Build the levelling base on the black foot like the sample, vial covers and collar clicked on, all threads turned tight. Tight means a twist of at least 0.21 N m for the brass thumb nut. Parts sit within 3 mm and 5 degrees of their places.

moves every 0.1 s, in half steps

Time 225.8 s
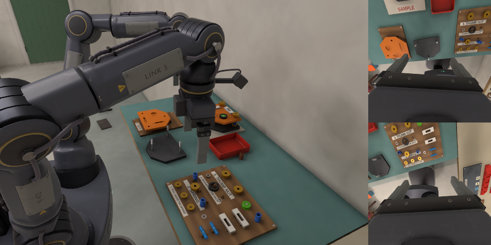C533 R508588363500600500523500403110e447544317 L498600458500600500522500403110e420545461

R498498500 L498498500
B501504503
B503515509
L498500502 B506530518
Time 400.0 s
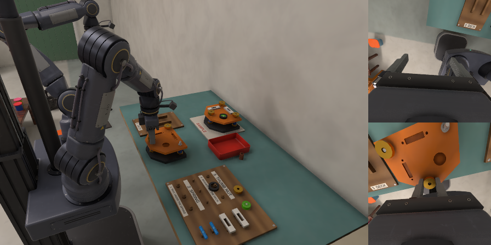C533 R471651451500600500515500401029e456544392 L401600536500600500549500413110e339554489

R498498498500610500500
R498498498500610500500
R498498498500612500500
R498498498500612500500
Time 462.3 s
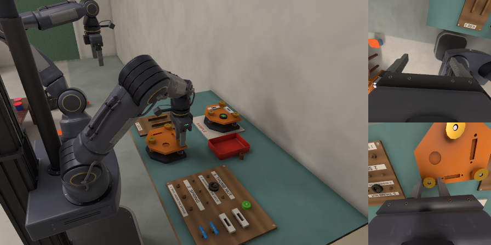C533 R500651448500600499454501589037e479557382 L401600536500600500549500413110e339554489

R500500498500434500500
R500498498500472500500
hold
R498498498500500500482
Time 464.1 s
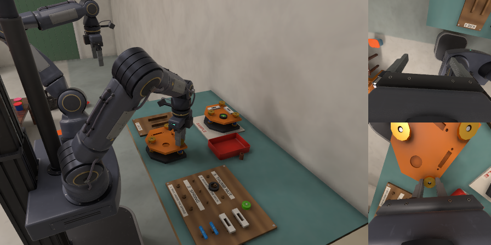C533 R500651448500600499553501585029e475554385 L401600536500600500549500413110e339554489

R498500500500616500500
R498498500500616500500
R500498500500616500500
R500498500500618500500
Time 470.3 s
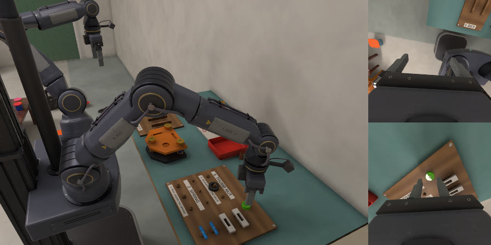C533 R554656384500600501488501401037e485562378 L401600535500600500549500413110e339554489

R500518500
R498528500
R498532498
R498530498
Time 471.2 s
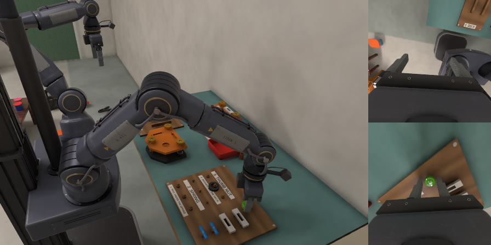C533 R554664384500600501488501401037e488565378 L401600535500600500549500413110e339554489

hold
hold
hold
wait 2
R498488498500500500496
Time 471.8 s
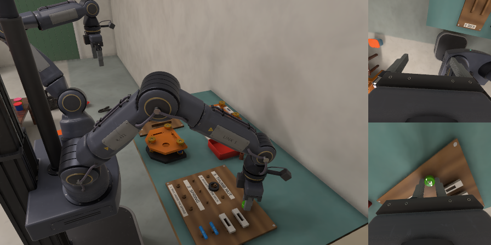C533 R554664384500600501488501401027e488565379 L401600535500600500549500413110e339554489

R498474500
R496452502
R490438508
R467438529
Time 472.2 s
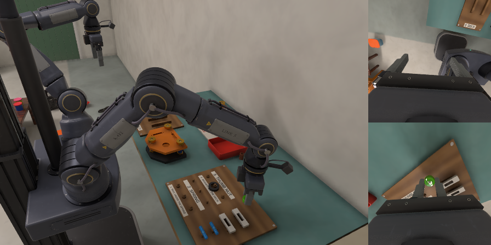C533 R554656384500600501488501401027e484562378 L401600535500600500549500413110e339554489

R442452552
R423468569
R419480573
R415484577
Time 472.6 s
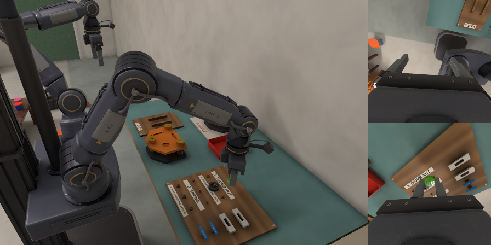C533 R542649395500600501488501401027e473553380 L401600535500600500549500413110e339554489

R415486575500498500500
R415486575
R417486575
R417486575
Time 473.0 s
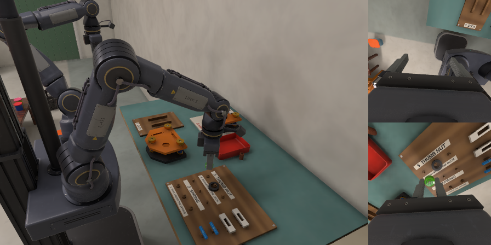C533 R523646413500600500489500401027e464547381 L401600536500600500549500413110e339554489

R417486575
R415488575
R417488573
R415490575
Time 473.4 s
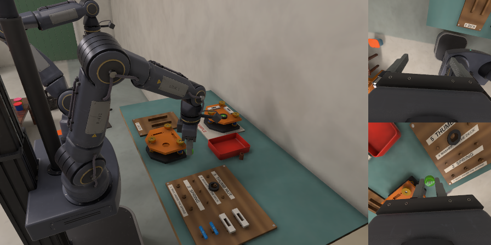C533 R506644428500600500489500401027e458545382 L401600536500600500549500413110e339554489

R417492577
R417496575500498502500
R422502569
R442516550
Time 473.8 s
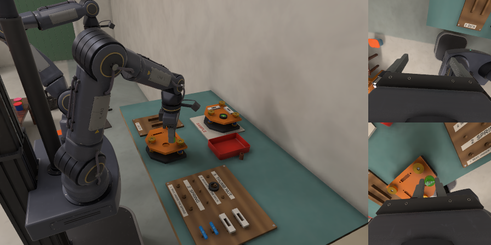C533 R490643444500600500489500401027e455543387 L401600536500600500549500413110e339554489

R465528531502500500500
R486532513
R496528502
R500518498
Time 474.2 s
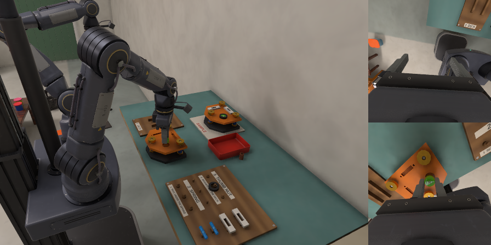C533 R485649448500600500489500401027e456544391 L401600536500600500549500413110e339554489

hold
hold
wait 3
R502500498
hold
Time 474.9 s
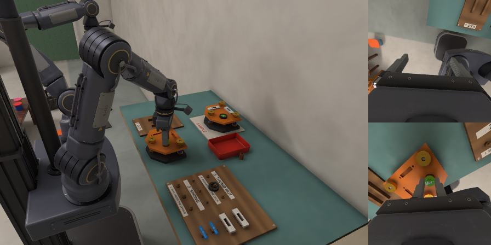C533 R486650448500600501489500401027e457544392 L401600536500600500549500413110e339554489

hold
hold
R498504496
R498508496
R498510496
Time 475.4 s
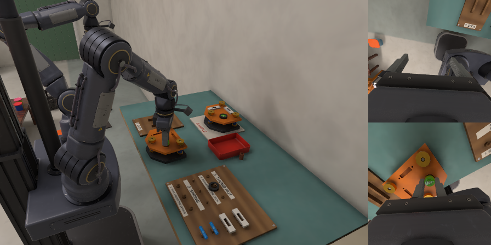C533 R485651447500600501489501401027e457544392 L401600536500600500549500413110e339554489

R498510498
R500510498
R500510498
hold
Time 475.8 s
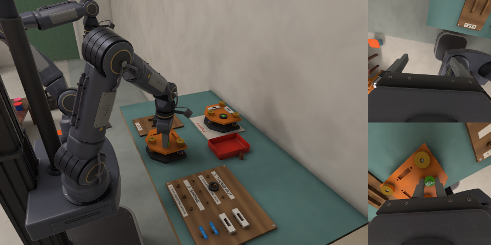C533 R485653447500600500489500401027e458545393 L401600536500600500549500413110e339554489

R498500500500500500510
R500500500500500500507
hold
R500500498
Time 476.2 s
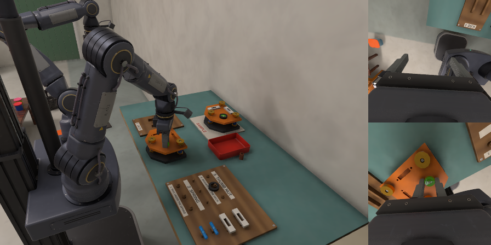C533 R485653447500600500489500401029e458545393 L401600536500600500549500413110e339554489

hold
hold
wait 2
R498486498
R500470496
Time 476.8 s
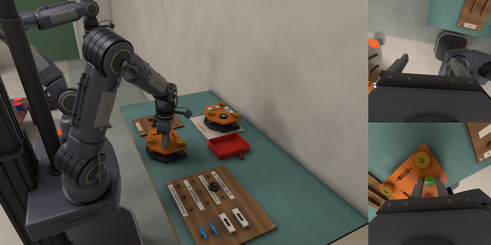C533 R485653447500600500489500401034e458545393 L401600536500600500549500413110e339554489

R510454488
R525450473500498500514
R550470448
R573494429500496500500
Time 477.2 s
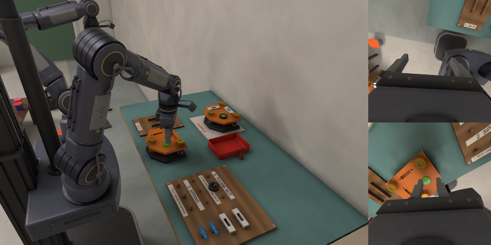C533 R491644442500600501490501400034e455544386 L401600536500600500549500413110e339554489

R583510417
R583512417500496500500
R583516417500496500500
R581522419500496498500
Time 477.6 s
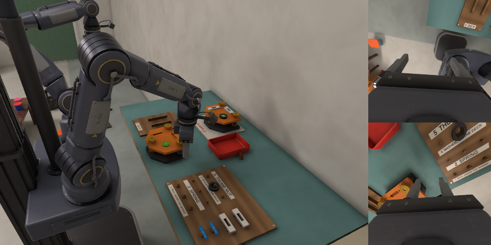C533 R508647425499600501493501400048e459545381 L401600536500600500549500413110e339554489

R579524419498496498500
R581524419
R575522425500496500500
R566522434
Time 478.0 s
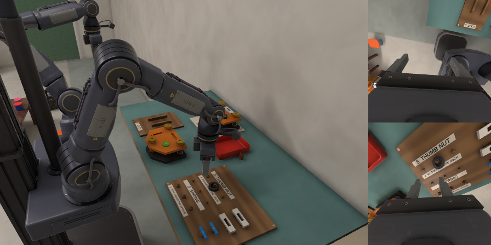C533 R524652410499600501496501400048e466549380 L401600536500600500549500413110e339554489

R544522454
R523522475
R506514492
hold
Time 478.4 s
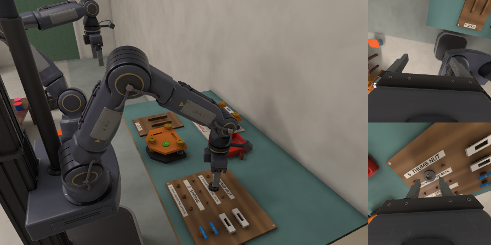C533 R530656403499600501496501400048e471551380 L401600536500600500549500413110e339554489

hold
hold
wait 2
R496498500
hold
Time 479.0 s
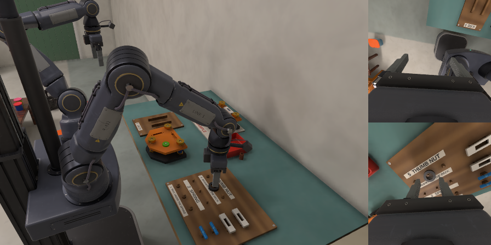C533 R530656403500600501496501400048e471551380 L401600536500600500549500413110e339554489

hold
R500500500
hold
hold
R500508500
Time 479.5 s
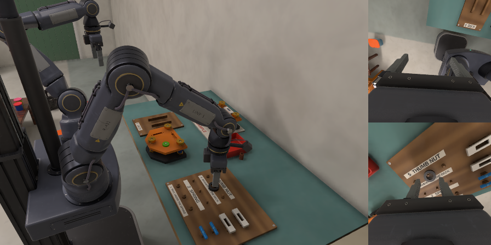C533 R530656403500600501496501400048e471551380 L401600536500600500549500413110e339554489

R500520500
R500532500
R500538498
R498532498
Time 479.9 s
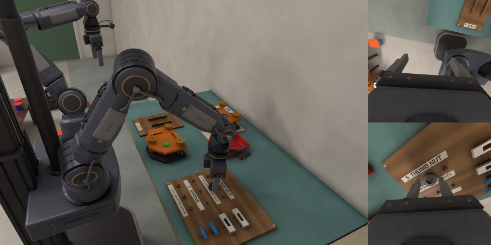C533 R530663403499600501496501400048e474553382 L401600536500600500549500413110e339554489

R498522500
R498508500
hold
R498500498
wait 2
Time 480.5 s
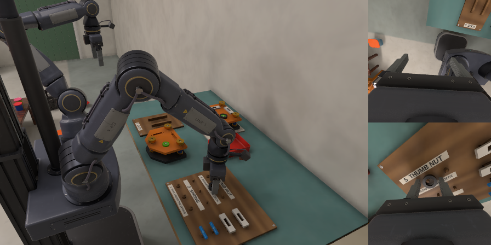C533 R530665403500600501496501400048e476554382 L401600536500600500549500413110e339554489

hold
R498498500500498500479
hold
hold
hold
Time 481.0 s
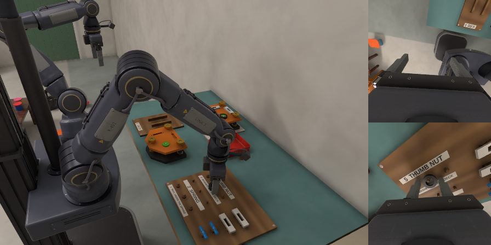C533 R530665404499600501497501400046e476554382 L401600536500600500549500413110e339554489

hold
hold
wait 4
R500488500
R498474500
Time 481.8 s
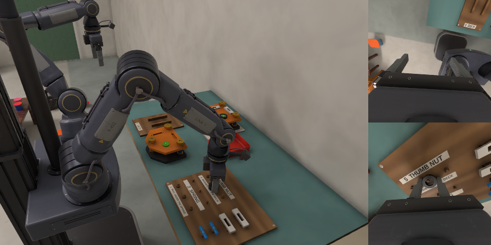C533 R530664404499600501497501400037e475554382 L401600536500600500549500413110e339554489

R496452502
R488436510
R467436531
R444448552500498500500
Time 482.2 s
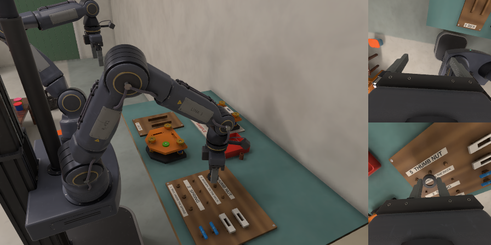C533 R527654406500600501497501400037e469550380 L401600535500600500549500413110e339554489

R427460569500496500500
R421470575500496500500
R419476579500496500500
R419480579500496500500
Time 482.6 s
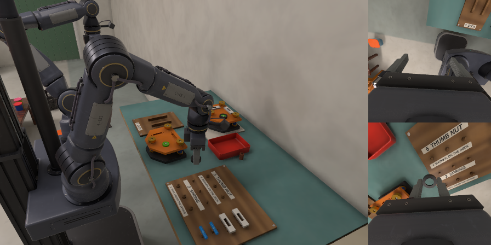C533 R512647421500600500500500400037e460546381 L401600536500600500549500413110e339554489

R419482579
R417486577500496502500
R417490577
R421496575502496500500
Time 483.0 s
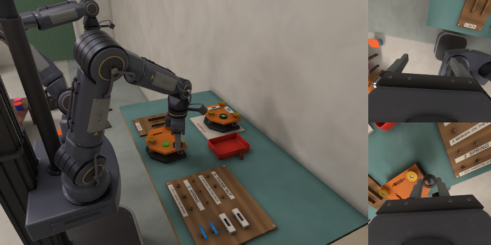C533 R496644437500600500502500400037e456544384 L401600536500600500549500413110e339554489

R436506562502496500500
R454516542
R475524523
R492526508
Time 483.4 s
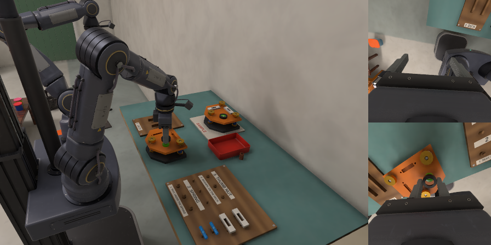C533 R486647448500600500504500400037e456544390 L401600536500600500549500413110e339554489

R498518500
R500506498
hold
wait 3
R500500496
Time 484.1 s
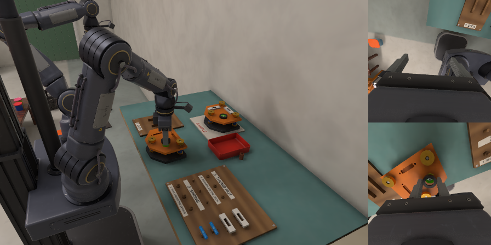C533 R485649448500600501504501400037e457544391 L401600536500600500549500413110e339554489

hold
hold
R500498498
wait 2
R500504500
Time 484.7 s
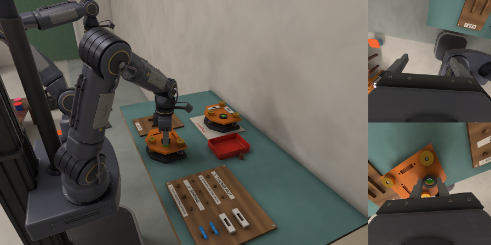C533 R486649447500600501504501400037e457544391 L401600536500600500549500413110e339554489

R498510500
R498514498
R500514498
R500514498
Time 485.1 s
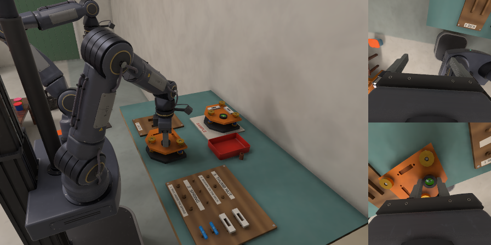C533 R486652447500600501504501400037e458545392 L401600536500600500549500413110e339554489

R500514498
R500512498
R500518498
R500524498
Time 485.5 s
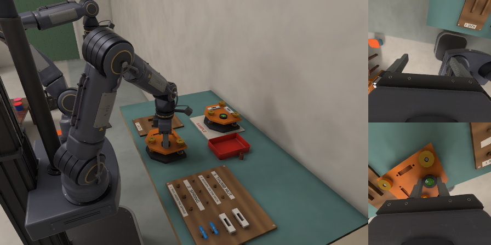C533 R486653447500600501504501400037e458545393 L401600536500600500549500413110e339554489

R500526498
hold
R500522498
hold
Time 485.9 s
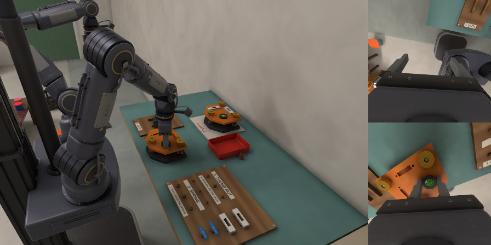C533 R486654447500600500504500400037e459545393 L401600535500600500549500413110e339554489

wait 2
R500514498
R500508498
R500502498
R500496498
hold
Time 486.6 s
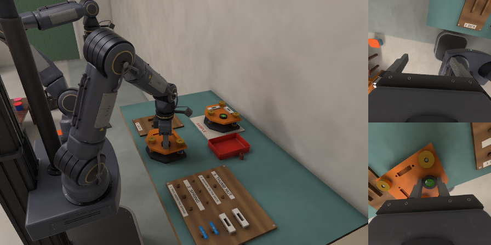C533 R486654447500600501504501400037e459545393 L401600536500600500549500413110e339554489

hold
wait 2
R500498500500500500510
R500498500500500500508
hold
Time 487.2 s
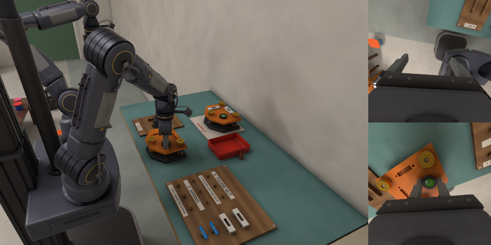C533 R486654448500600501504501400044e459545393 L401600536500600500549500413110e339554489

hold
R498500498
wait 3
R500488498
R500472496
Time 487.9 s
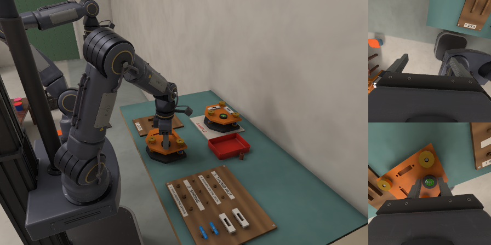C533 R486652447500600500504500400045e458545393 L401600536500600500549500413110e339554489

R504452488500498500500
R511446472498496500505
R526464441498494500500
R539494413500490500500
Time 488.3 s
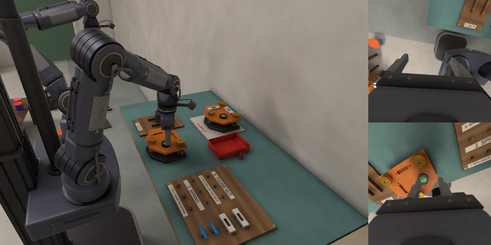C533 R489644440500600500507500400047e455543385 L401600536500600500549500413110e339554489

R548512396500488500500
R548512396500486500500
R548512396500486500500
R548512396500486500500
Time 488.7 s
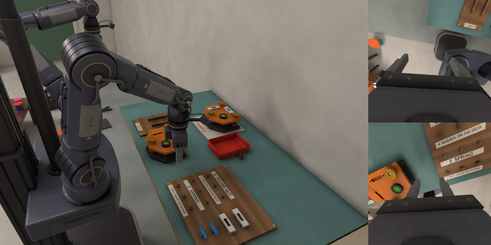C533 R499647419500600500517501401050e453544375 L401600536500600500549500413110e339554489

R548512398498488498500
R550512396498488498500
R548512398500488500500
R548512398500488500500
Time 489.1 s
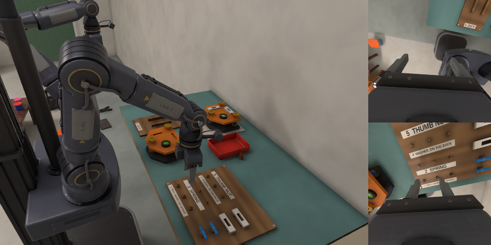C533 R509649397500600500525501403050e452545370 L401600536500600500549500413110e339554489

R548512396500486500500
R548512400498486500500
R548510400498486498500
R546510400498488498500
